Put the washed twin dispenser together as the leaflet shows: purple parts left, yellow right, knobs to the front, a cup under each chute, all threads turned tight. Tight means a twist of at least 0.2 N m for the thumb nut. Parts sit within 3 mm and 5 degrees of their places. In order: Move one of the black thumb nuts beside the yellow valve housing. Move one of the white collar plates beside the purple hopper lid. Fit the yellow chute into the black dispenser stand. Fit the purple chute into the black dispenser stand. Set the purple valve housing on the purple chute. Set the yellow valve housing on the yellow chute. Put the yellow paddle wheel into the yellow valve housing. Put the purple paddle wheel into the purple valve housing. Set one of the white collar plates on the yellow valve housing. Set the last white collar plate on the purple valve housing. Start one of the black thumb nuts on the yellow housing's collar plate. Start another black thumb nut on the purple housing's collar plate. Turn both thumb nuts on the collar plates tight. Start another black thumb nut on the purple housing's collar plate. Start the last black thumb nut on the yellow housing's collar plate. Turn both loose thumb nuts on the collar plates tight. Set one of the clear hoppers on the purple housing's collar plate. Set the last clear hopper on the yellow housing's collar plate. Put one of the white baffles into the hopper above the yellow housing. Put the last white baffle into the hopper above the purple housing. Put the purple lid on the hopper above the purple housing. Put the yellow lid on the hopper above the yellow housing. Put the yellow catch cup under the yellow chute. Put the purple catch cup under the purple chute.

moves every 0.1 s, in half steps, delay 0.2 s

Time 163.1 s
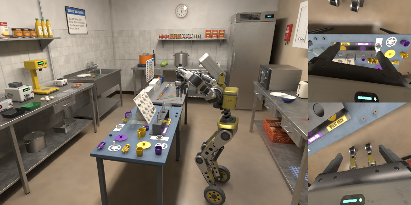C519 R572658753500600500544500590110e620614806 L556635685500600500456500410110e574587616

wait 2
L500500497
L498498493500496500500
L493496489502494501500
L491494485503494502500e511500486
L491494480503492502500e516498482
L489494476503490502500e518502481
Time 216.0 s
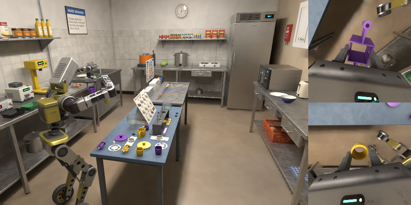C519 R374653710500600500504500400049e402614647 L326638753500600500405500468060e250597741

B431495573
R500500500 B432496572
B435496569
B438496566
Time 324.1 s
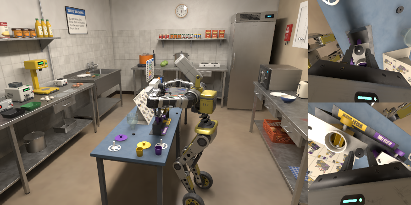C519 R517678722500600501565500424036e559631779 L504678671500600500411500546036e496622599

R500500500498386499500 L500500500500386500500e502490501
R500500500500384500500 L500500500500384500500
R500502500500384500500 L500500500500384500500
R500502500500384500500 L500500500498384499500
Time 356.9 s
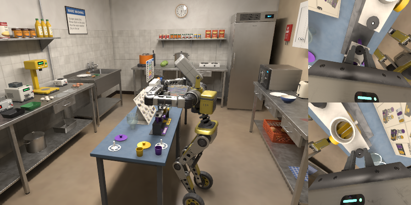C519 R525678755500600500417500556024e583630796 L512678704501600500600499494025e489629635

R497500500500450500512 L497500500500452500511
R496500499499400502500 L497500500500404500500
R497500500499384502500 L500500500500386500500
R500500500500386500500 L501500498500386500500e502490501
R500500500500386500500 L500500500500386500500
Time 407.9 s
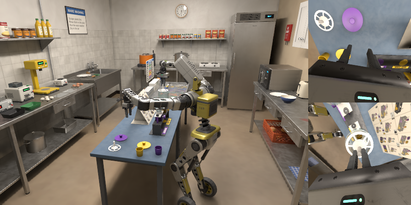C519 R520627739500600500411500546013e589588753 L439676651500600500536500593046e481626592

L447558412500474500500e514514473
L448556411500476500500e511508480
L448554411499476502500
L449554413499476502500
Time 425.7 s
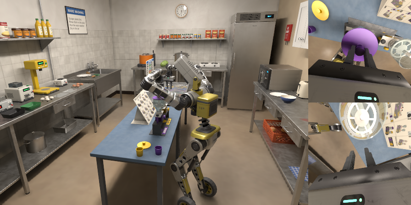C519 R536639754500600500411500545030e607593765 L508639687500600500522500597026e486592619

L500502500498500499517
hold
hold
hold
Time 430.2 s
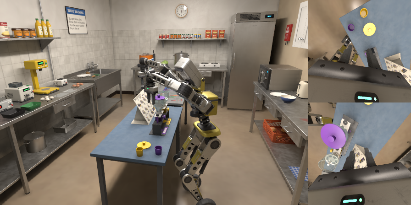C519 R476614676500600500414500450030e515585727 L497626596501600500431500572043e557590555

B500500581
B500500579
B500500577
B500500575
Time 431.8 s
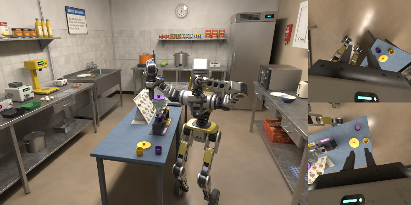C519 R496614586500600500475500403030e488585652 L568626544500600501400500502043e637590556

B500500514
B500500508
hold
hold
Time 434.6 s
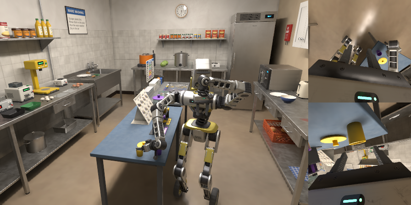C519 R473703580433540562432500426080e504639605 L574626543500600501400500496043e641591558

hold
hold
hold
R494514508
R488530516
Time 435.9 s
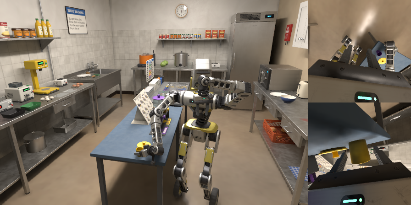C519 R468716585433541562432500426080e502649608 L574626543500600501400500496043e641590558

R500500500500500500460
R500500500500500500460
R500500500500500500490
R500500500500500500490
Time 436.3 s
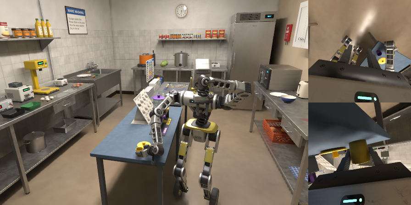C519 R468716585433541562432500426053e502649608 L574626543500600501400500496043e641590558

R500500500500500500490
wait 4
R500480500 L513510493
R497454500 L528522484
R480426502 L550536473
R461406505 L567548464
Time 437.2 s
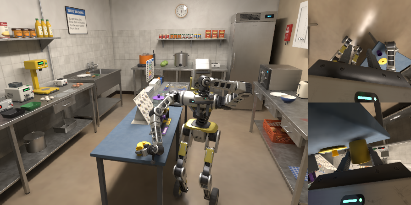C519 R468711585433541562432500426053e500645608 L576628541500600501400500496043e644592557

R447392506 L579558458e575536493
R441388507 L584562455e577538500
R439388510 L587562454e574542503
R437390512 L587562454e569542506
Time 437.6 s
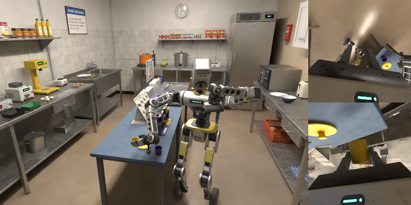C519 R457689586433541562432500426053e491629614 L593641532500600501400500496043e659600556

R439388513 L587562454
R440388514 L590560454500500500500
R442388515 L590560454
R442386515 L586558456
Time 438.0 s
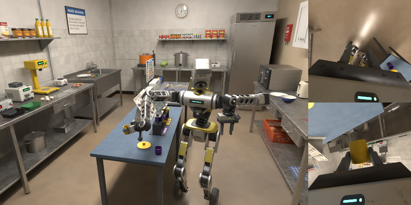C519 R444664589433541562432500427053e487615621 L612654522500600501400500496043e674610558

R445386518 L577550461
R449384519 L563542468e529520515
R454382522 L546532478
R459382523 L528520484
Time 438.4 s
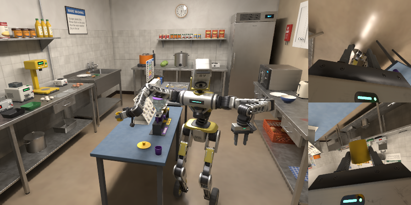C519 R432639593433541562432500427053e486604628 L629666514500600501400500496043e683618561

R465382525 L513512493
R470382525e508476512
R480392528e505480509 L500500500
R489410527e511480506
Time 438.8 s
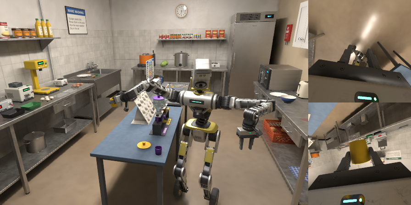C519 R424613598433541562432500426053e488597631 L633669512500600501400500496043e685619562

R497432520e513482503
R502456514
R501480508 L500498500
hold
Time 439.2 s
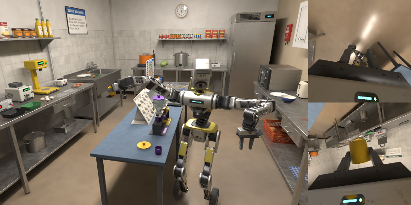C519 R423597603433541562432500426053e490593632 L633669512500600501400500496043e685619562

R500500500
hold
B499500500
B490500500
B476500500
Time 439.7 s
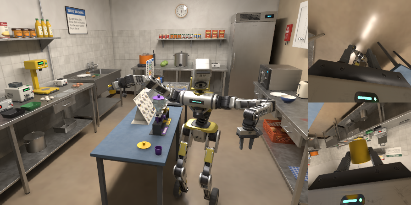C519 R423597604433540562432500426053e490593632 L633669512500600501400500496043e685619562

B461500500
B452500500
B451500500
B458500500
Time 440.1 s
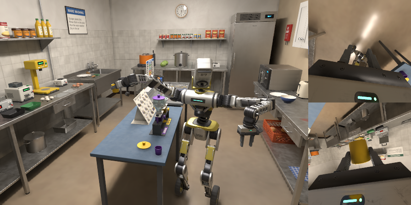C519 R430597617433540562432500427053e497593645 L640669525500600501400500496043e691619575

B473500500
R498502496500500500500 B490500499
B500500494
R498504496 B502500484
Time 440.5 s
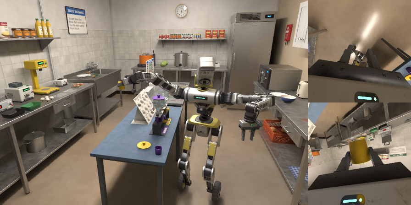C519 R436596629433541562432499426053e503593657 L646668537500600500400500496043e697619587

B501500473
L499498502 B500500462
R498500503 B500500453
B500500445
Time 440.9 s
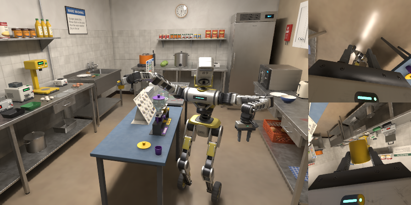C519 R432597641438540567427500432053e501593665 L635668534500600501400500504043e690619580

L497500500 B500500438
R500500503 B499500431
B499500427
B500500424
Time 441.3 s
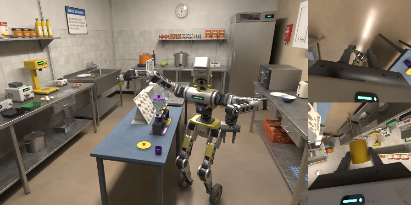C519 R428597675451541577415500447053e500592686 L606669531500600501403500523043e669619566

B500500422
B500500422
B500500424
B500500427
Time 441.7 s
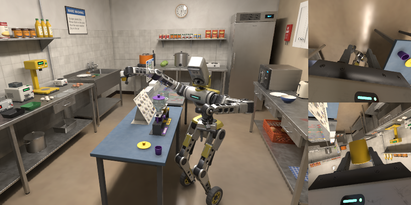C519 R432597718471541587405500468053e505592711 L571669536501600501411500545043e640619555

B500500431
B500500437
B500500444
B500500452
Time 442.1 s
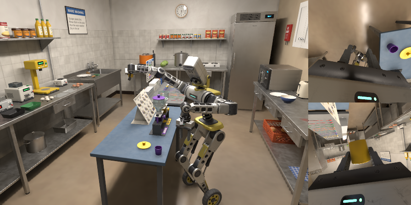C519 R444597755490541591401500489053e514592732 L542669547501600500422500563043e613619551

R500500497 B500500462
L501500498 B500500472
B500500483
R498498496 L504500498 B499500493
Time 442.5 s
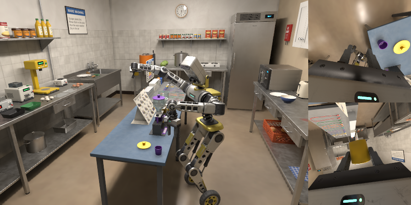C519 R454597774501541591400500501053e521593743 L526669556501600500430500572043e597619551

B491500499
L501500498 B476500500
B461500500
B453500500
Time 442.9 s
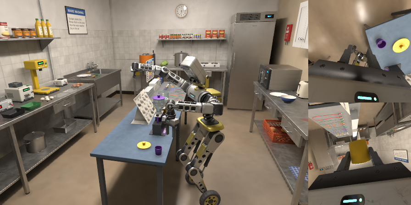C519 R458597776503540591400500503053e525593744 L529669557501600500431500573043e601619552

R504498501 B454500500
B465500500
B481500500
B496500496
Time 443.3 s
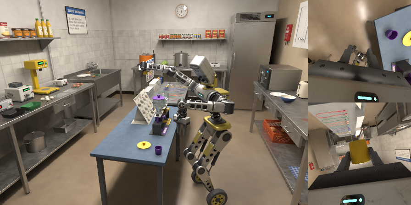C519 R479596781502541591400499502053e544593749 L548668562500600500431500573043e619619557

B502500488
B502500476
R502500504 L500498503 B501500464
R503498505 B500500454
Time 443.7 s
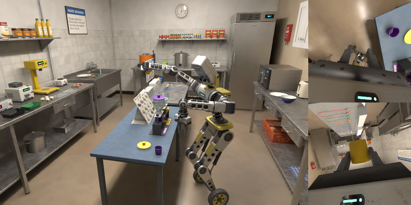C519 R482597786506540591400500506053e547593753 L544669565501600500434500575043e615619557

B499500445
R502500501 L499500502 B499500437
L499500502 B500500431
B500500427
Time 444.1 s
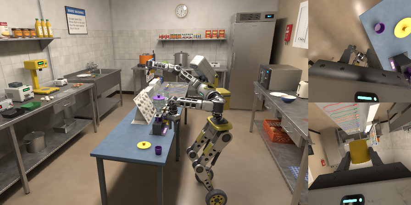C519 R501597810520540589403500522053e560593766 L526668582501600500447500585043e594619562

R500500500 B500500425
B500500424
B500500425
B500500428
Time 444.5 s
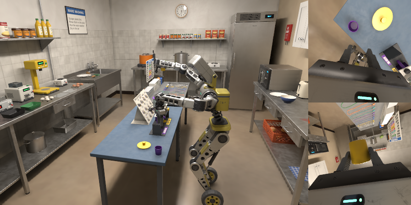C519 R533597837540541582410500544053e580592780 L505669609501600500468500595043e567619574

B500500434
B500500441
B500500449
R498500499 B500500458
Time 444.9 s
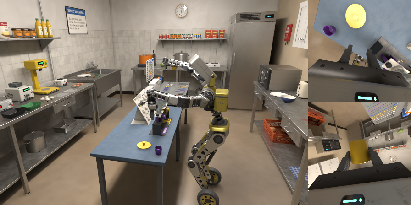C519 R566597854556541572421500561053e601592789 L491669636501600500488500599043e545619589

L501500498 B500500469
R497500498 B500500481
L500500497 B500500492
R497500498 L500500497
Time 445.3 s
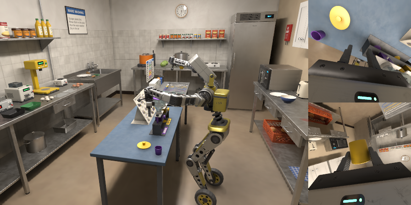C519 R583597859563541566428500569053e611593791 L487669650501600500498500600043e536619598

L500500497
hold
hold
R500500500 L496514489
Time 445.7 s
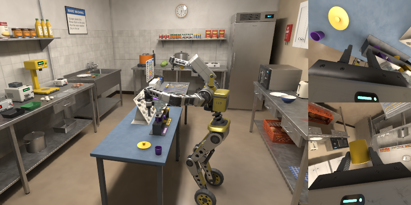C519 R583597859563541566428500569053e611593791 L487669650501600500498500600043e536619598

L491530475
L486552456
L481568444500498500508
L477580433
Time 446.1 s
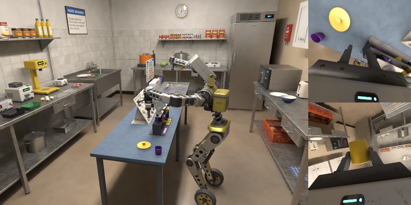C519 R583597859563541566428500569053e611593791 L485677643501600500498500600043e537622596

L474584426
L476586425500500503500
L474582426
L478572434
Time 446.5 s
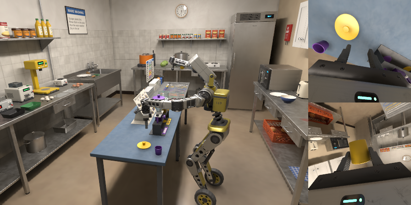C519 R583597859563541566428500569053e611593791 L480693629501600500497500600051e540628591

L481560447500498500500e498510503
L487546464e495502506
L492532481
L496516489
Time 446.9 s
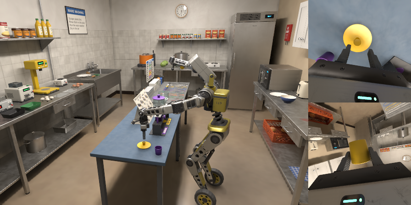C519 R583597859563541566428500569053e611593791 L476707618501600500496500600051e540631592

hold
hold
hold
hold
hold
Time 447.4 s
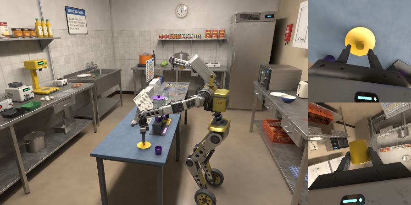C519 R583597859563541566428500569053e611593791 L476709616500600500496500600051e540631592

hold
L500520503
L502538504
L502544504
L499538502
L500524500
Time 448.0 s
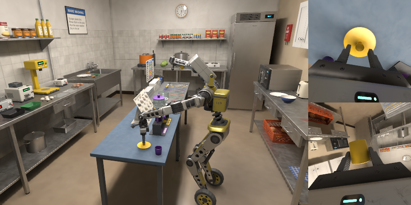C519 R583597859563541566428500569053e611593791 L476714617500600500496500600051e538633594

hold
hold
L500498500499500502460
L500500500500500500460
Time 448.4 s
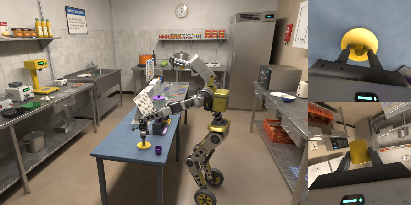C519 R583597859563541566428500569053e611593791 L476719617500600500496500600051e537634594

L500500500500500500463
hold
hold
hold
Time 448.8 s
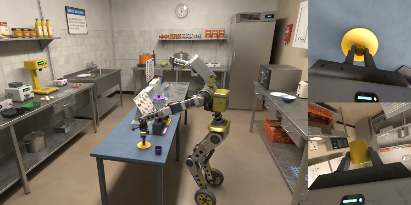C519 R583597859563541566428500569053e611593791 L476718617500600500496500600026e538634594

L500480500
L499458502
L496430505
L491408511500502500500
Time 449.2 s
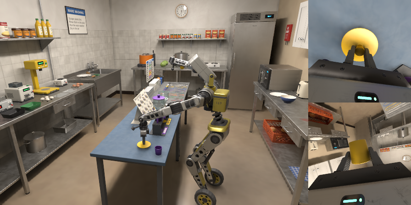C519 R583597859563541566428500569053e611593791 L476714617500600500496500600026e539633593

L487394523
L484388533500502500500
L479390542
L477394551501504498500e472460539
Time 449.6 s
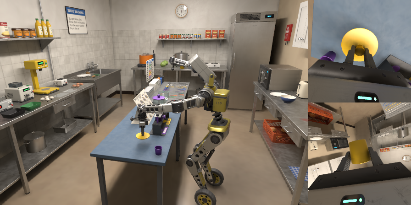C519 R583597859563541566428500569053e611593791 L473692622499600500498500600026e539628593

L480398561
L482400568500504500500
L484406574500504500500
L488412580500504500500
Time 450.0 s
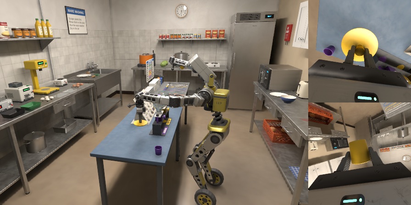C519 R583597859563541566428500569053e611593791 L469669634500600500500500600026e533620602

L493416586500506500500
L500420590500506500500e484452572
L508426596499506502500
L514434598499506502500
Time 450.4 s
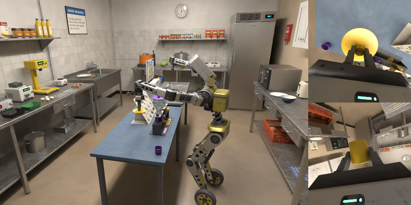C519 R583597859563541566428500569053e611593791 L467648656500600500505500600026e528611617

L522442601500506500500
L528448604501506498500
L538454604500506500500
L545460604500506500500e509472566
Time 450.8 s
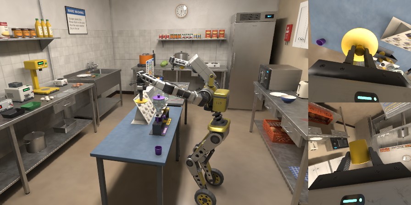C519 R583597859563541566428500569053e611593791 L472637675500600500509500600026e526604634

L553468603500506500500e513472561
L559474603500506500500e512480558
L564482599501508498500e513486554
L569490596501506498500e514488550
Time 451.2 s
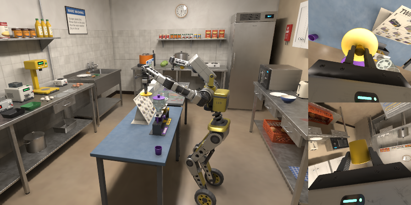C519 R583597859563541566428500569053e611593791 L483629698500600500513500599026e528598648

L576494594502506501500e515488545
L580498589502506501500e515490545
L584506584500506500500e515492545
L585512580501506498500e516494544
